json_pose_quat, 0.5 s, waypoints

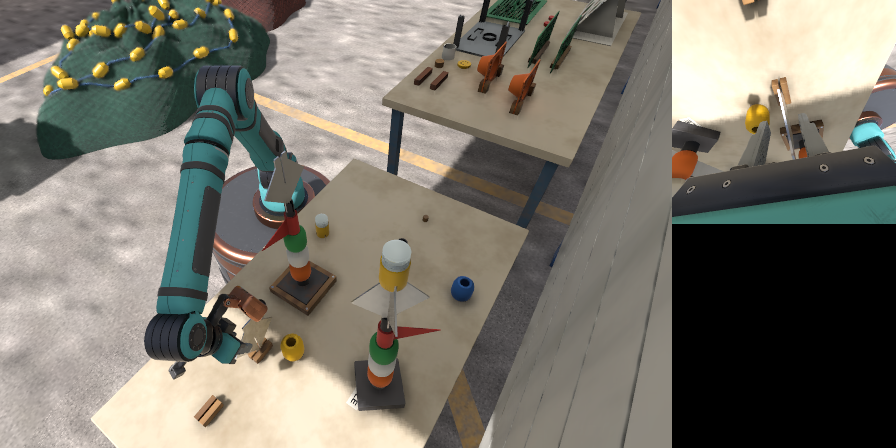R 206 -740 134, 17 39 -90, -92 40 0, 40. Camera 529 -1069 981, -15 64 -75, 98 19 -4
{"arm": {"position": [0.206, -0.740, 0.134], "rotation": [0.183, -0.533, 0.817, 0.121], "gripper": 0.040}}

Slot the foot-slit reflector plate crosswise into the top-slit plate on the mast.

{"arm": {"position": [0.209, -0.730, 0.112], "rotation": [0.182, -0.531, 0.819, 0.121]}}
